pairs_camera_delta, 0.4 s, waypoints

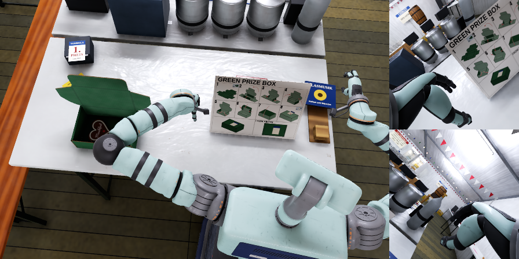R 558 -175 1209, 7 -27 96, 12 -95 -28, 36, tips 13 15 105, 17 64 105, 4 64 105. L 5 -72 1275, 13 56 81, -12 83 -55, 60, tips 13 -3 105, 18 -76 105, 3 -75 105. Base. Camera 2111, 2 -40 -91

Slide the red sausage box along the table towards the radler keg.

R: position x=-5 y=-2 z=+0 rotation rx=-0.1 ry=+0.3 rz=+0.0 grip=-1 index index_x=+0 index_y=+0 index_z=+0 middle middle_x=+0 middle_y=+0 middle_z=+0 | L: position x=-5 y=+0 z=+2 rotation rx=+0.0 ry=+0.3 rz=-0.1 grip=+1 thumb thumb_x=+0 thumb_y=+1 thumb_z=-1 index index_x=+0 index_y=+0 index_z=+0 middle middle_x=+0 middle_y=+0 middle_z=+0 | base forward=+0 left=+2 turn_left=+0.1
